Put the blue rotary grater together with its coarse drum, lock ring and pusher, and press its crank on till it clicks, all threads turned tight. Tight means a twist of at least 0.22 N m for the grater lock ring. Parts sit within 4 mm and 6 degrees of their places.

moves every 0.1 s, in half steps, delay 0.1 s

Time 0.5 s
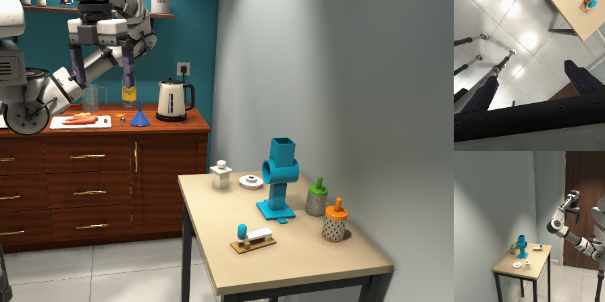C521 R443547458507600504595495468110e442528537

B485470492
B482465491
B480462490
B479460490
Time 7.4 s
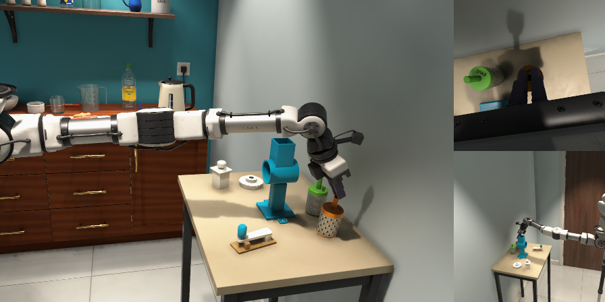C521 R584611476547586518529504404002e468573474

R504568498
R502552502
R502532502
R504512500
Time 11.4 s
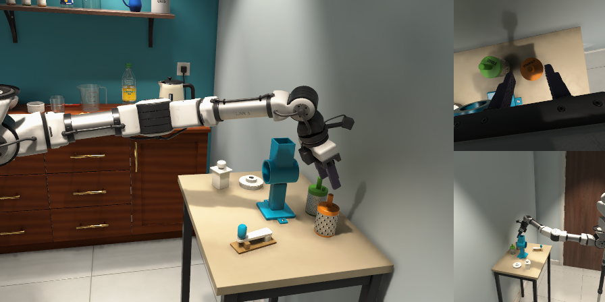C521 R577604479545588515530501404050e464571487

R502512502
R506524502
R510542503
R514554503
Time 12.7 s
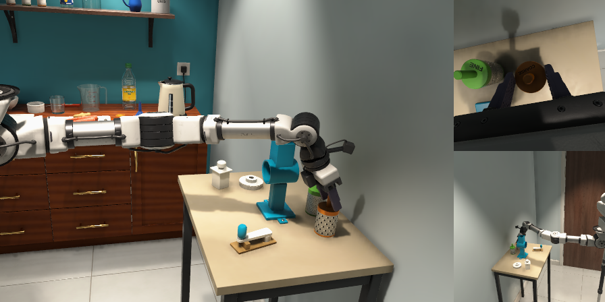C521 R580619480545588515530501404050e465578484

R500500500500500500460
hold
R500500500500500500460
hold
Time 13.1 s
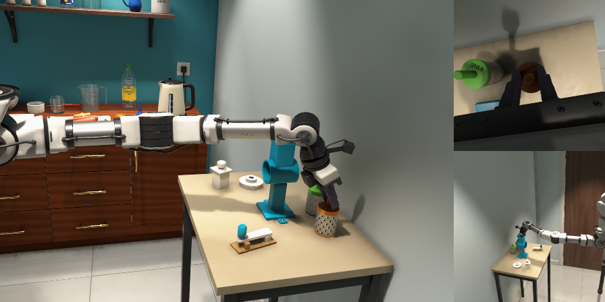C521 R580619480545588515529501404014e465578484

hold
hold
R500496500
R500480500
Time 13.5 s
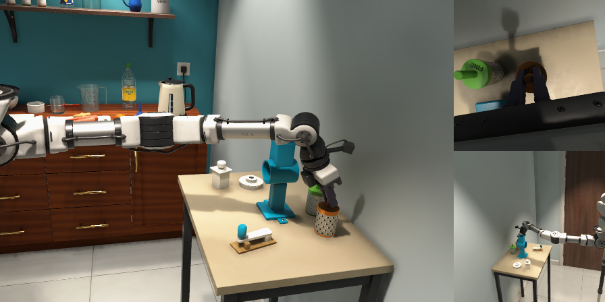C521 R580619481545588515530501404013e465578484

R500462498
R500450498
R500452500
R500470500
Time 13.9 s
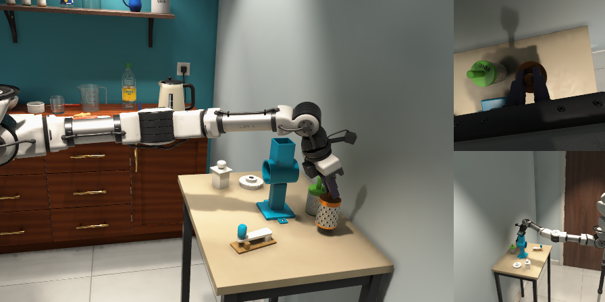C521 R580611481545588515530501404013e466574482

hold
hold
R500500500
R500500500498498498500
R498498498494492494500
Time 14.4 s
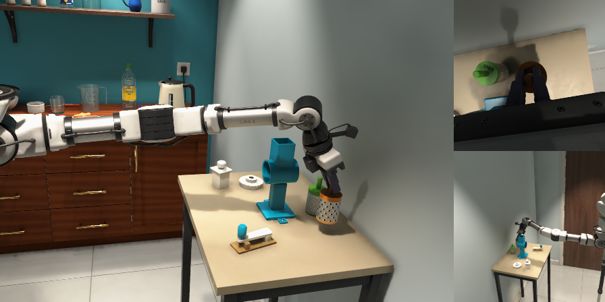C521 R580609480545588515530501404013e466573482

R496496496489482489500e486506535
R489494491477468480500
R477490484468456472500
R459490483462446467500
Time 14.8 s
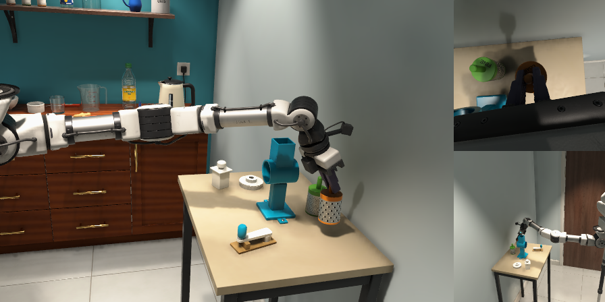C521 R579609479552584513544487411013e461577494

R445488482460442465500
R429490483458442465500e442550580
R417492486458444467500e443550570
R406494494458444469500
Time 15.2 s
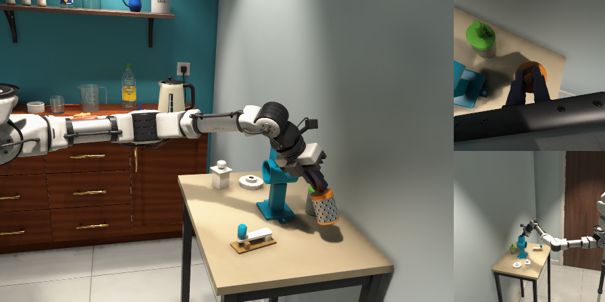C521 R566607475567573514566451443013e449587511

R402496499458446469500
R397498507460446469500
R393502513462448471500
R392504519462448469500
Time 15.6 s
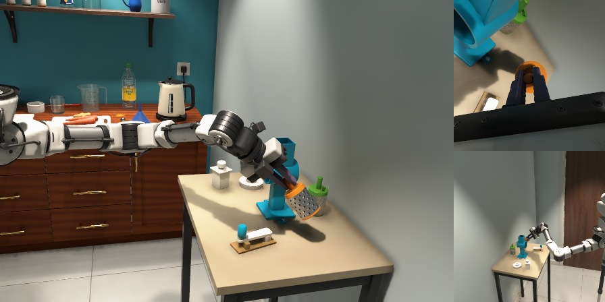C521 R548606474575563520567428481013e440598518

R394508525462450467500
R398510531462450465500
R403512536462450465500
R415514542464450464500
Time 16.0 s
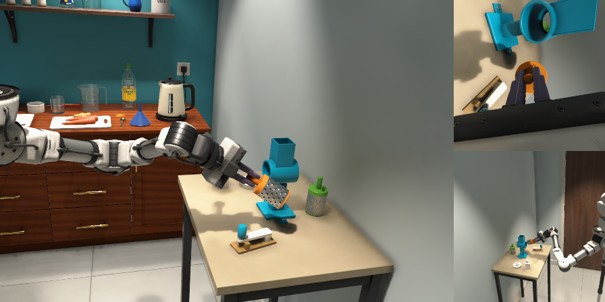C521 R526607479579552531547415524013e426616521

R429514547465450460500e437580480
R449514549467452458500e446572472
R469512546469456458500e458564467
R488510533476466466500e476546468
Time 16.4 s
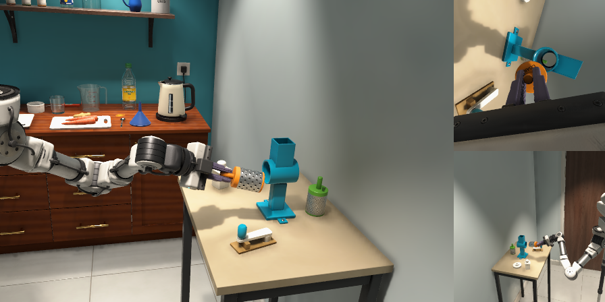C521 R511609488579539547508417556013e413633517

R497506520486478477500
R501502510495488490500
hold
R502500500500500500500
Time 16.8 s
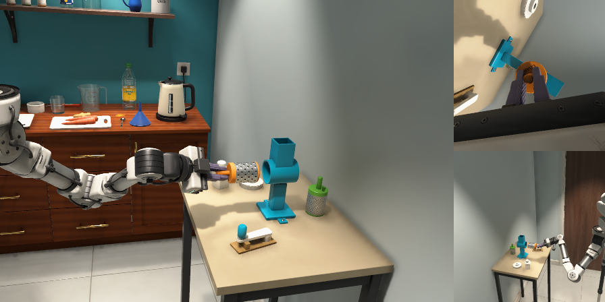C521 R510610492576531556483426565013e410639513

hold
hold
R508500501
R516500503
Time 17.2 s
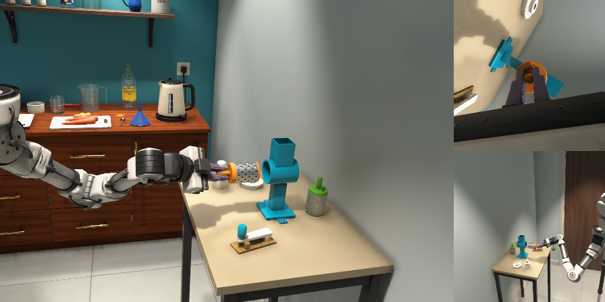C521 R511610493576531556483426565013e411639512

R528500506500502500500
R534500506
R534502506500502498500
R528500506
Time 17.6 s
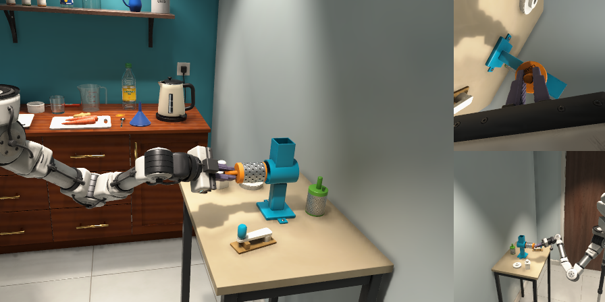C521 R516610494577532556484426565013e413638512

R520500507
R514500503
R508500501
hold
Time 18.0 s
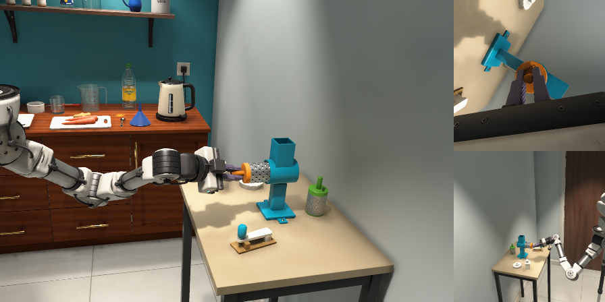C521 R520610495577531555483426565013e415637512

hold
hold
R508500503
R520500505
R535498510
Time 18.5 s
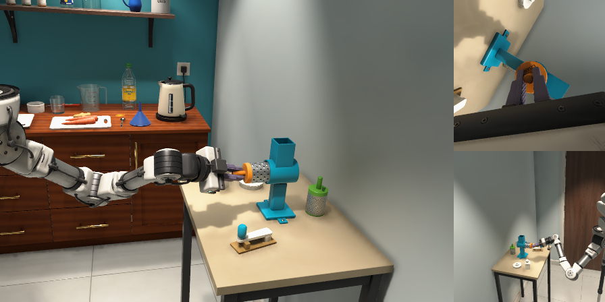C521 R522611495577531556483426565013e416637512

R545498511
R549500511e528478504
R549500513
R541498513
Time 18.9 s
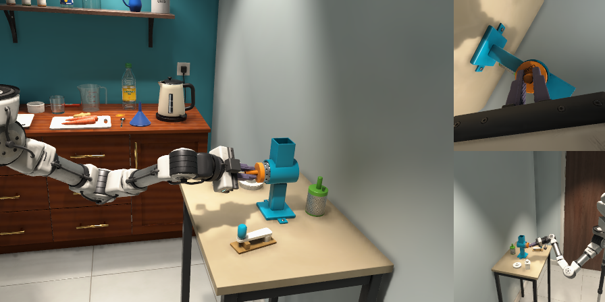C521 R530611497577531556483426565013e420634512

R532500508
R520500505
R512500503500500500529
hold
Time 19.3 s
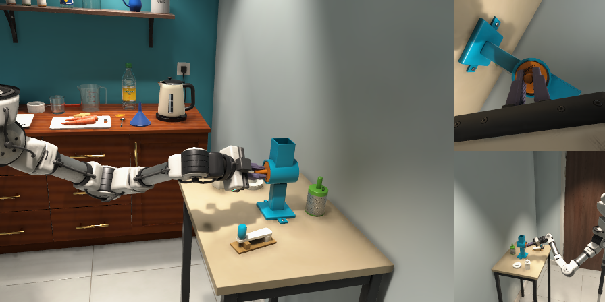C521 R536610499577531556483426565013e424631512

hold
hold
hold
hold
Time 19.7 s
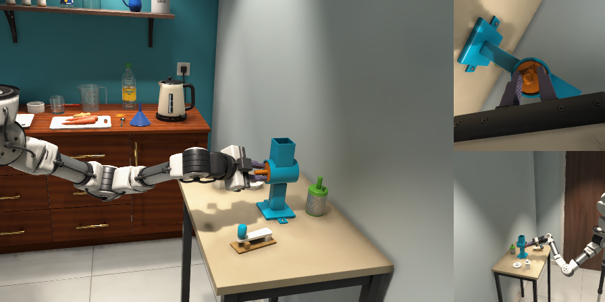C521 R537610500577531556483426565040e424631512

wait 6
R500500498
hold
hold
R490502495
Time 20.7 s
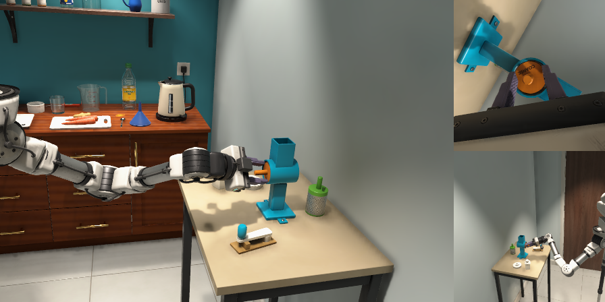C521 R537610499577531556483426565042e424631512

R476502492
R458504493496498504500
R450506501491498507540
R462512525483496513540
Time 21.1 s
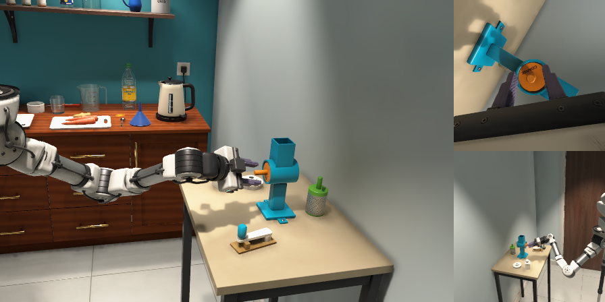C521 R529611498576534555485427567042e420634512

R486520555475492518540e493492512
R510524583468490522540e509474517
R525522598464488526540
R529520600462488527534
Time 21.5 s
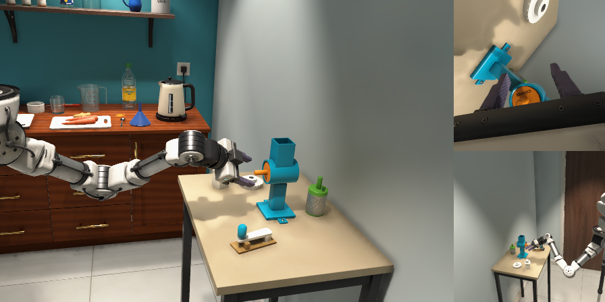C521 R530616513566556551489440580082e421630515

R526520596462486527500
R520520588462484527500
R515520577460482529500
R508518565460482531500
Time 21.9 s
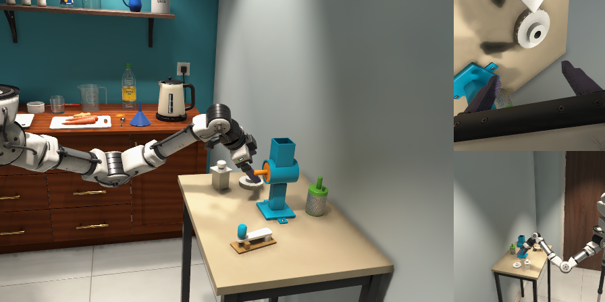C521 R534619530549577540490459591102e427622517

R502518554460480531500
R499518544462478533500
R496518534464478534500
R493518522466478534500
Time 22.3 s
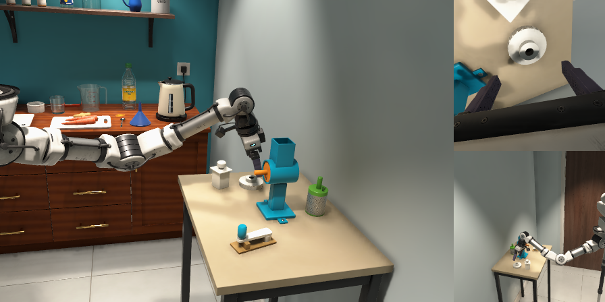C521 R534623542521596518481486597102e441604515

R491518513468478532500
R492512505476482526500
R492508503487488519500
R494506502493494510500
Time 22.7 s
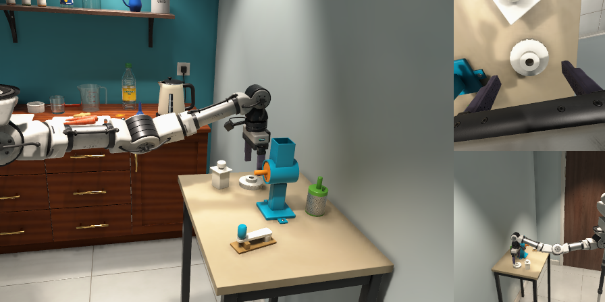C521 R532626544501600502470498595102e451588509

hold
hold
hold
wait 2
R500500502
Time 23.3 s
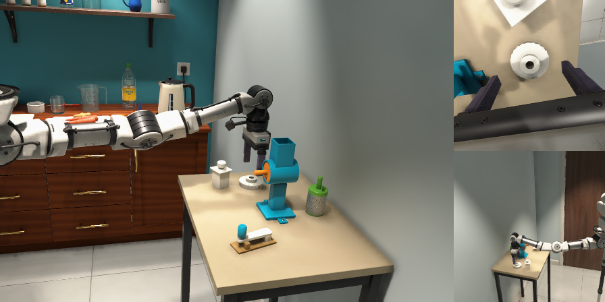C521 R532626544500600501469499595102e452587508

hold
hold
hold
R500508500
R500520500
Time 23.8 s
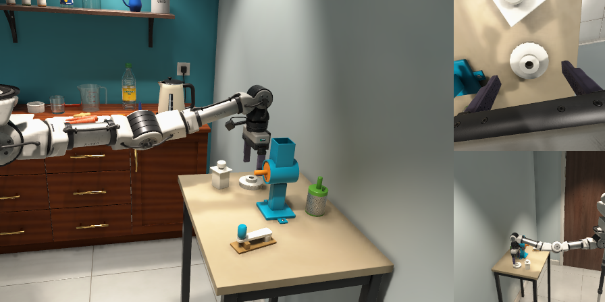C521 R532626544500600501469499595102e452587508

R500540500
R500552500
R500552500
R500544500
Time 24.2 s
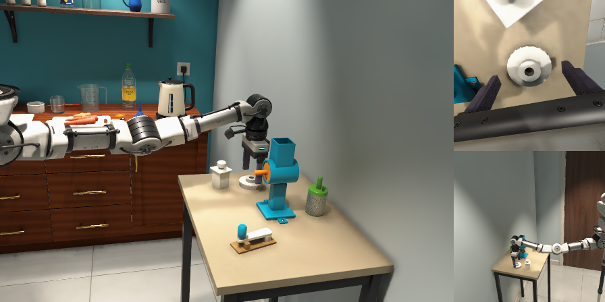C521 R532634544500600501469499595102e451591508

R500530500
R500518500
hold
hold
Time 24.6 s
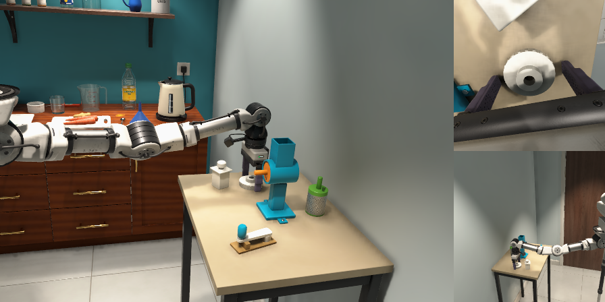C521 R532640544500600501469499595102e450595508

R500500500500500500460
R500500500500500500460
R500500500500500500460
hold
R500500500500500500460
R500500500500500500460
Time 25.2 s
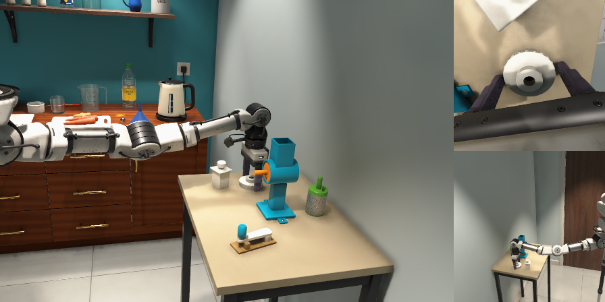C521 R532640544500600501469499595083e450595508

R500500500500500500490
R500500500500500500490
R500496500500500500490
R500480500
R500462500
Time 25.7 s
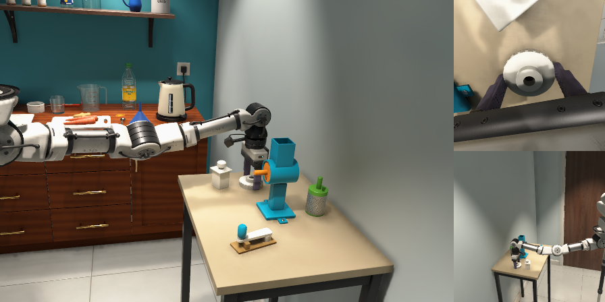C521 R532640544500600501469499595076e450595508

R500452500
R500454500
R500470500
hold
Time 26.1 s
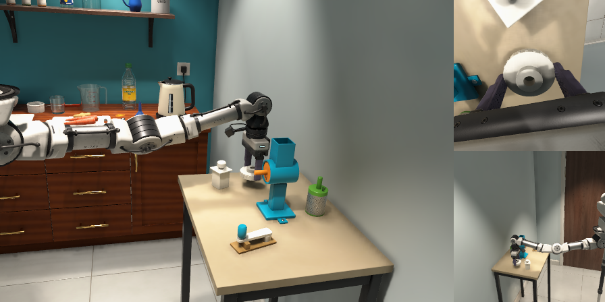C521 R532630544500600501469499595076e451590508

hold
hold
R502498498498498494500
R504496498495494486500
R504494496490488475500e460548535
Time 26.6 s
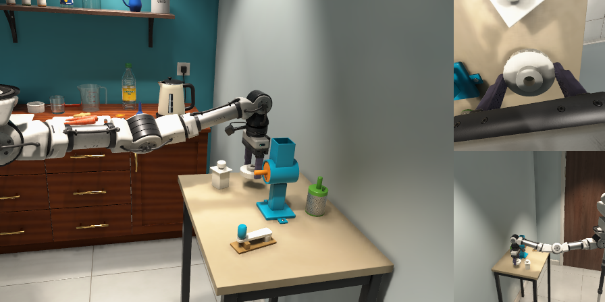C521 R533630544503600500468500595076e449593510

R506488494484482465500
R503480490481478459500
R503474488477476454500
R501470484475474454500
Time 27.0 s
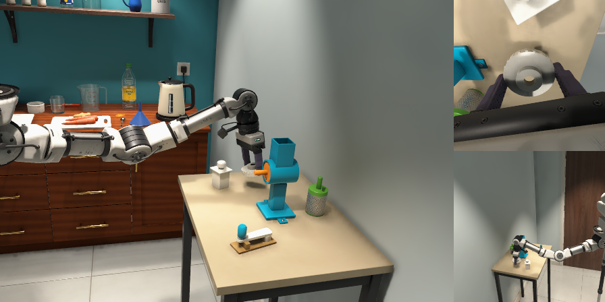C521 R534627542528596492459520589076e438608516

R497466480475474456500
R494462474475474458500
R492458471475474458500
R488456465473472458500
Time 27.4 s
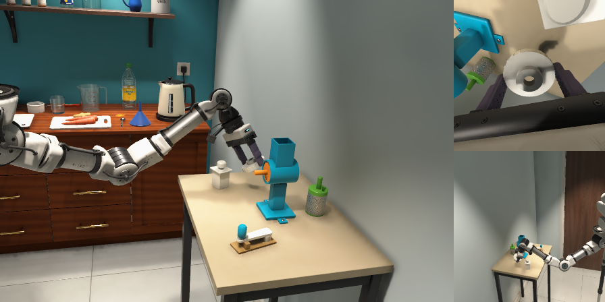C521 R533620538555582485454545577076e432621514

R487454459471472458500
R483454451471472460500
R480454444471472460500
R476458436469472462500
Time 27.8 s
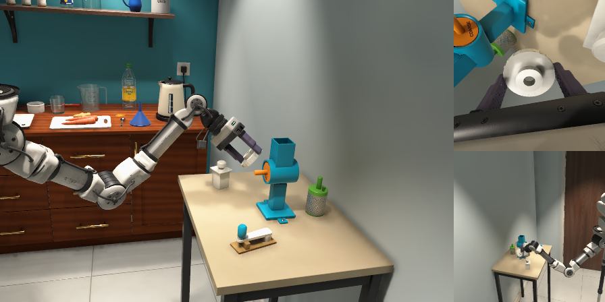C521 R530610528582555485460575553076e423641503

R475462430468470464500
R477470422470470464500
R480480416470468466500
R484496417470466466500
